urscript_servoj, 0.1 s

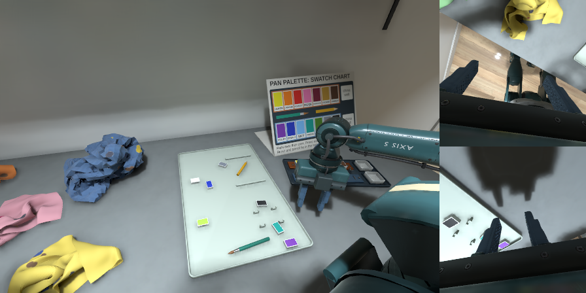R joints 88 101 -100 122 -86 85 65, 262 -421 52, -14 13 -98, -70 -71 0, 41. L joints -18 128 50 130 134 -85 61, 283 210 283, 0 0 -100, 0 -100 0, 110. Torso joints 337. Base. Head -30 36. Camera 105 -44 481, 70 -40 -59, -50 -87 0
servoj([1.5387, 1.7644, -1.7412, 2.1291, -1.4986, 1.4820, 1.1266]) # right
rq_move(160) # right
servoj([-0.3083, 2.2308, 0.8771, 2.2678, 2.3416, -1.4904, 1.0598]) # left
rq_move(0) # left
set_torso([0.337])
set_base([0.000, 0.000, 0.0000])
set_head([-0.5230, 0.6290])

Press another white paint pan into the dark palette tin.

servoj([1.4983, 1.6643, -1.7287, 2.2833, -1.4999, 1.5064, 1.0840]) # right
set_base([0.000, 0.000, -0.0001])
